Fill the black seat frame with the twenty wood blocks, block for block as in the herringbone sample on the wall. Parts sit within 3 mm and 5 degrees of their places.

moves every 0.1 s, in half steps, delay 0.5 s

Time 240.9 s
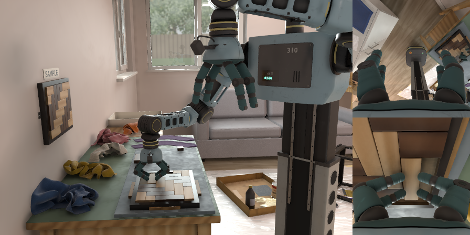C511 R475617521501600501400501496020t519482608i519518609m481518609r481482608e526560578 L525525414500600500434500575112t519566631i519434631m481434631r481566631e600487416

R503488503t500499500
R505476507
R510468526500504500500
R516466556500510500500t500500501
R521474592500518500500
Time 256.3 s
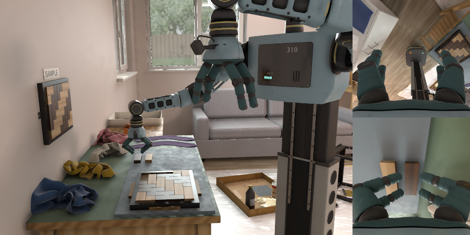C511 R452613592500600499400500495029t519478609i519523609m481522609r481477609e527543604 L525525414500600500434500575112t519566631i519434631m481434631r481566631e601487416

hold
hold
R501508497
R501518497
R501528497
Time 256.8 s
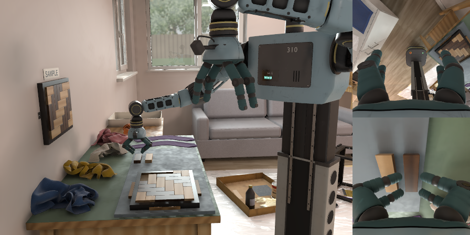C511 R452614594500600500400500497029t519478609i519523609m481522609r481477609e527543604 L525525414500600500434500575112t519566631i519434631m481434631r481566631e601487416

R501530497
R504526499
R504518499
hold
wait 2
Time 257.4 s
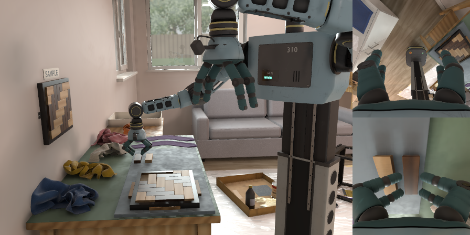C511 R452617594500600500400500497029t519478609i519523609m481522609r481477609e526544603 L525525414500600500434500575112t519566631i519434631m481434631r481566631e601487416

hold
Rt500505500i500495500m500495500r500505500
hold
Rt500505500i500495500m500495500r500505500
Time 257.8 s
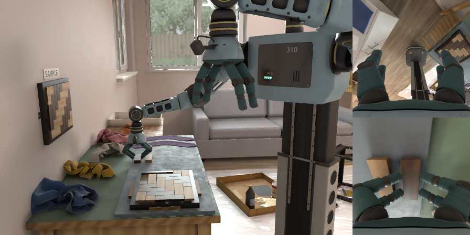C511 R452620594500600500400500497029t519478609i519523609m481522609r481477609e526545602 L525525414500600500434500575112t519566631i519434631m481434631r481566631e601487416

Rt500501500i500498499m500499499r500502499
Rt500501498i500496497m500497497r500504497
hold
Rt500503499i500496498m500496499r500504499
Ri500495498m500495498r500505498
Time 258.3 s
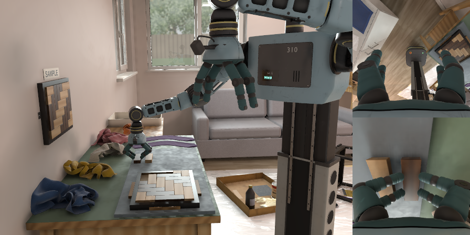C511 R452620593500600500400500497022t519481609i519520609m481519609r481480609e526545602 L525525414500600500434500575112t519566631i519434631m481434631r481566631e601487416

R503498501t500504499
R503498501i500494497m500494497r500506497
Rt500504498i500493497m500493497r500507497
R503496501t500505497i500492496m500492496r500507496
R503494501r500508495
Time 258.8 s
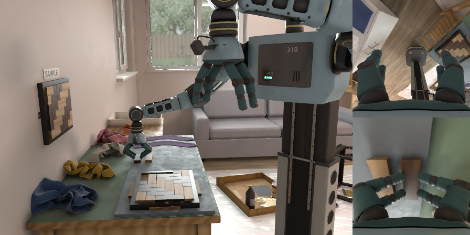C511 R452620593500600500400500497020t519482608i519518608m481518608r481482608e526545602 L525525414500600500434500575112t519566631i519434631m481434631r481566631e600487416

R504492499t500506497i500491495m500491495r500509495
R504486499
R504480499t500507496i500490494m500490494r500510494
R504470499i500489493m500489493r500511493
R503460497501498502500
R510456488500490500500
R516456475500478500500
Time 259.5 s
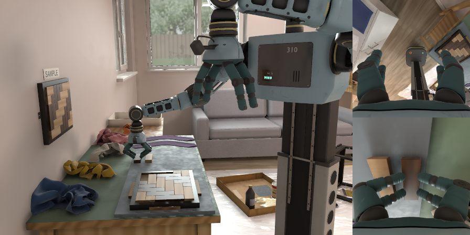C511 R452619594500600500400500497020t519482609i519518609m481518609r481482609e526545602 L525525414500600500434500575112t519566631i519434631m481434631r481566631e601487416

R526464456500464500500
R535474438500450500500
R543486425500440500500
R547494419499436498500
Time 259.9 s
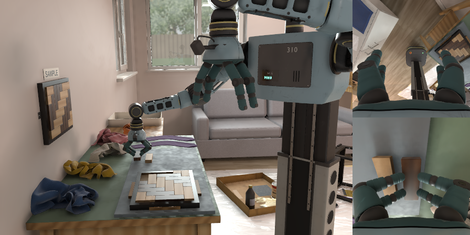C511 R452615593500600500400500496020t519482609i519518609m481518609r481482609e527543604 L525525414500600500434500575112t519566631i519434631m481434631r481566631e601487416

R548498416499434498500i500488492m500488492
R548498416499434498500
R548498416499432498500
R548498416499432498500
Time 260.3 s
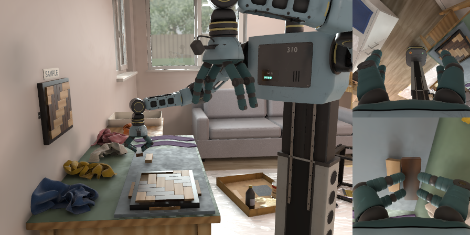C511 R455610588499600501402499480020t519482609i519518609m481518609r481482609e529543607 L525525414500600500434500575112t519566631i519434631m481434631r481566631e600487416

R548500416497432499500
R548500416497432499500
R548500416498434501500
R548498416500434500500
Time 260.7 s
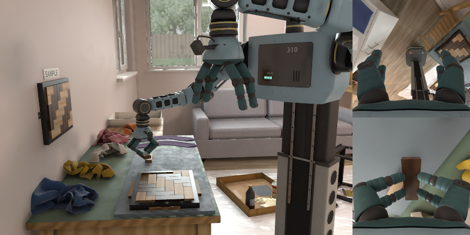C511 R463609573499600501418500443020t519482609i519518609m481518609r481482609e531542608 L525525414500600500434500575112t519566631i519434631m481434631r481566631e600487416

R548498416500434500500
R546498417499432498500
R544502424499436498500
R539510432497446499500
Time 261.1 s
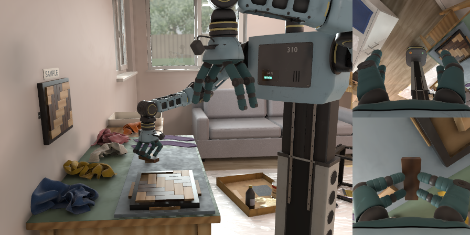C511 R469609561499600501441500419020t519482609i519518609m481518609r481482609e530542608 L525525414500600500434500575112t519566631i519434631m481434631r481566631e600487416

R530514448498458501500
R521512465498472501500
hold
R508502493
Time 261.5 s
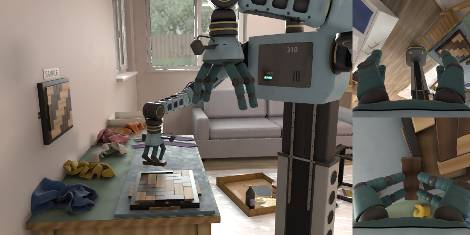C511 R478609546499600501479501402020t519482609i519518609m481518609r481482609e525542604 L525525414500600500434500575112t519566631i519434631m481434631r481566631e600487416

hold
hold
hold
hold
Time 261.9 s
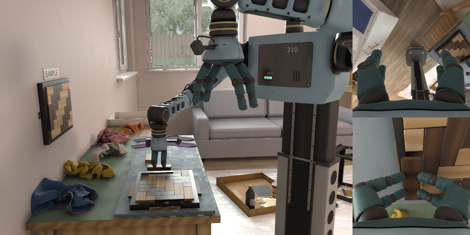C511 R482611538499600500500500400020t519482609i519518609m481518609r481482609e524543602 L525525414500600500434500575112t519566631i519434631m481434631r481566631e600487416

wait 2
R502500499
R503502501499498498500
R504506500
R504510500
R504512499
R503512497
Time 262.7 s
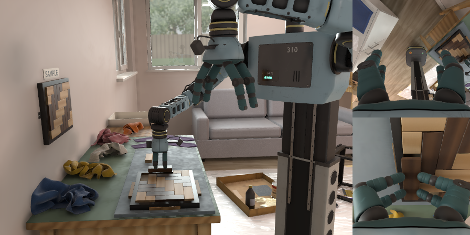C511 R482612537499600500503500400020t519482609i519518609m481518609r481482609e524544601 L525525414500600500434500575112t519566631i519434631m481434631r481566631e600487416

R504510494
R505512496
R506512498
R506510500
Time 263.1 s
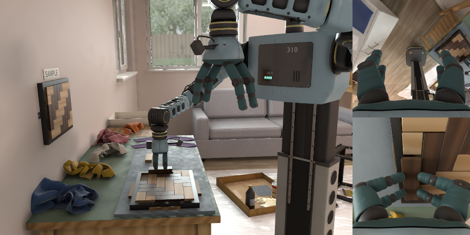C511 R483613537500600500504500400020t519482609i519518609m481518609r481482609e524544601 L525525414500600500434500575112t519566631i519434631m481434631r481566631e600487416

R504506500
hold
hold
hold
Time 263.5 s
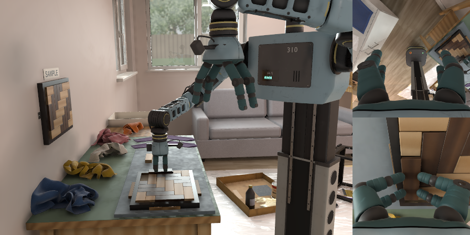C511 R483616537500600500504500400020t519482609i519518609m481518609r481482609e524545600 L525525414500600500434500575112t519566631i519434631m481434631r481566631e600487416

Rt500506497i500490494m500490494r500509495
Rt500502499i500496498m500496498r500504498
Rt500499500i500501500m500501500r500499500
Rt500497500i500503500m500503500r500497500
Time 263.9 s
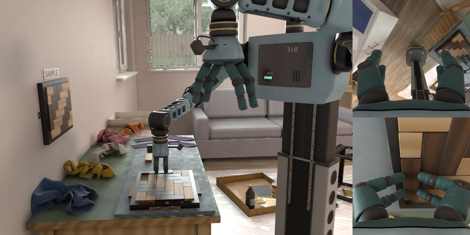C511 R483617537500600500504500400020t519482609i519518609m481518609r481482609e524546600 L525525414500600500434500575112t519566631i519434631m481434631r481566631e600487416

Rt500496500i500504500m500504500r500496500
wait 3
Ri500501500
hold
R503496501
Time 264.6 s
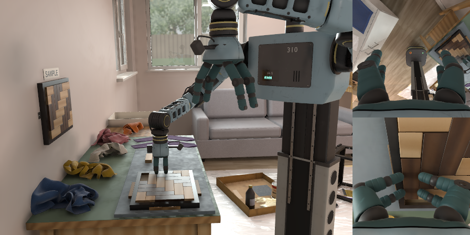C511 R483617537500600500504500400026t519479609i519521609m481521609r481479609e524546600 L525525414500600500434500575112t519566631i519434631m481434631r481566631e600487416

R503492503
R502488506
R501488515
R501494525
R500502523
R502510516
R503510508
